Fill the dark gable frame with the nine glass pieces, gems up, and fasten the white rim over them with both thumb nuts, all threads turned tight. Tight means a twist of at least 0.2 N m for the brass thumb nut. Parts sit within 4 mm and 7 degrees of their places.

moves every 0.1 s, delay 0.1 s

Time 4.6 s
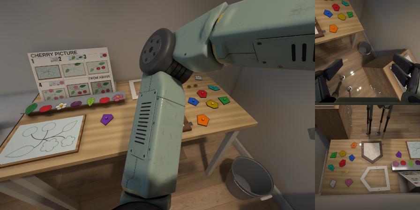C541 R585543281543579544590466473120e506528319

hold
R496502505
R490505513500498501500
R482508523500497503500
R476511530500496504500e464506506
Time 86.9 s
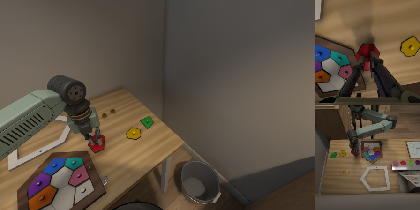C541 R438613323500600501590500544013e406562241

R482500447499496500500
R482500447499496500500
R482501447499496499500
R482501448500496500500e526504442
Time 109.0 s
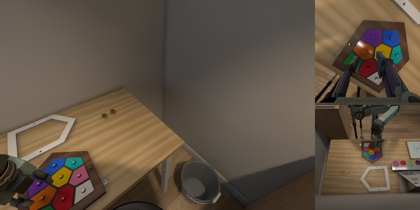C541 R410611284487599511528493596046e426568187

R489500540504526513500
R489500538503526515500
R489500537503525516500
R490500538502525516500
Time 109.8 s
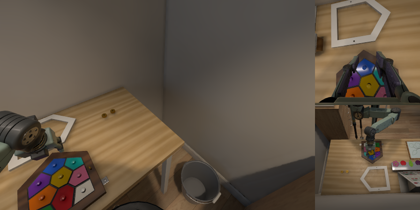C541 R401611316464587534584515552046e414570205

R489500543498521518500
R489500541498518517500
R491500532499513513500
R493501523499509509500
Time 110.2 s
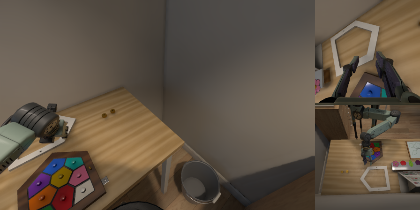C541 R397611334455579542589537526046e409568217

R496503513500505505500
R498505506500503503500
hold
R500501501
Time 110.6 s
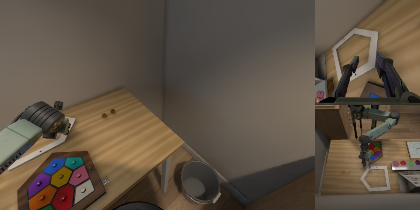C541 R395612338452576545588544520046e408567222

hold
hold
R497501505497500496500
R494502510493500493500
R492504514489500489500
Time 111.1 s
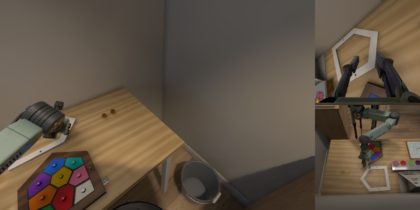C541 R395612339454577544589542519046e407567224

R492506514486500485500
R492509514484500483500
R493512514483500482500
R494517512482499481500
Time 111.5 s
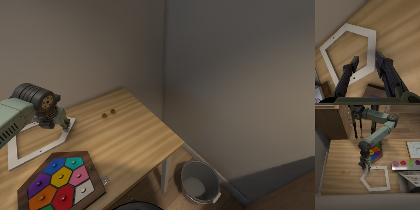C541 R391615345470591528595527513046e405564238

R496520508483499482500
R499521503487500486500
R500519501490500490500
R500517500494500494500
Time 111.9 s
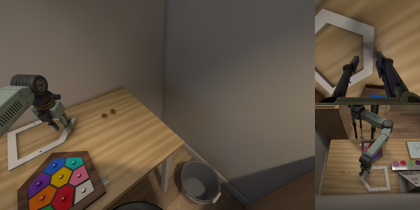C541 R390622349495600505599505509046e405567256

R500513500498500498466
hold
hold
R499500500
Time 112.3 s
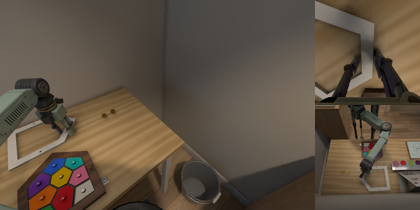C541 R390628349501600500600499509039e406570260

hold
hold
hold
hold
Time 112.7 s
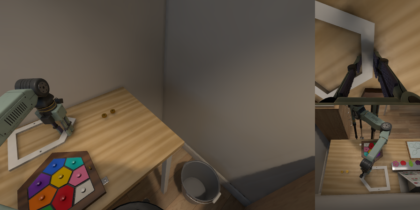C541 R390628349500600500600500509030e406570260

R500491500
R501481501500499500500
R504469503500495501500
R510464506500491501500
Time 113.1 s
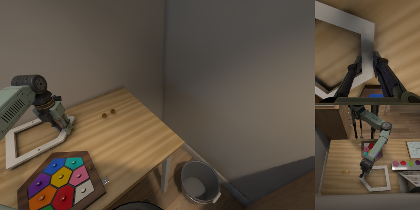C541 R390623349501600500599499510029e406568260

R523468509500487501500
R534477510500483501500
R539486509500481501500
R536494506500482500500
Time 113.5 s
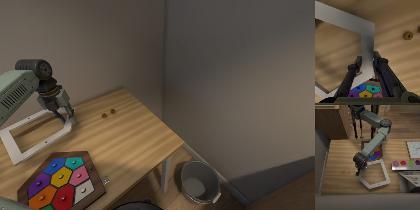C541 R400611352500600500595500531030e408561262

R533498505500482499500
R528499503500482500500
R523500501500481500500e501498503
R520500500500481500500
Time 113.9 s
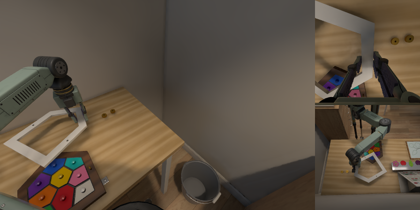C541 R413610354500600501583500556030e409558264

R516500497499482500500
R512499494499482500500
R508499491500482500500
R505499489500481500500
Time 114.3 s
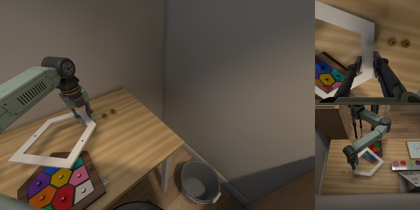C541 R419610352500600500565500576030e409557263

R503499485499481500500
R500499482499482500500
R497500477499482500500
R494500474499481500500
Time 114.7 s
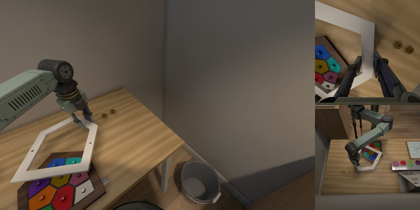C541 R420610346500600501542499591029e408554257

R492499469499481500500
R490499465499481500500
R488499460500482500500
R487501458499483500500
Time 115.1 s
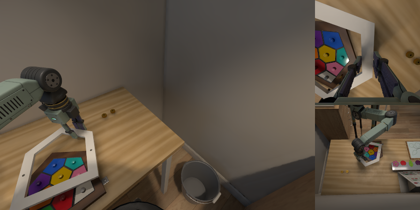C541 R417610333500600501515499599029e408552244

R488506462499486500500
R491511472499489499500
R494513484499493499500e500508487
R497511493
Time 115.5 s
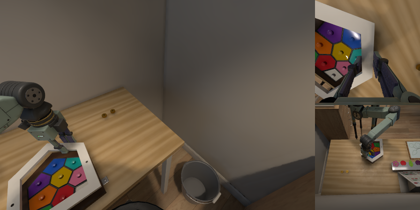C541 R412613319500600502495498600029e410552228

R499506499
hold
R500499501499500500500
hold
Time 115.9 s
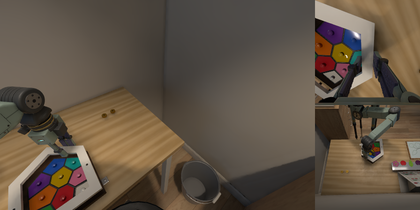C541 R412616318500600501494499600029e409554227

hold
R500500499499500500500
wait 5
R500503499
R500507499
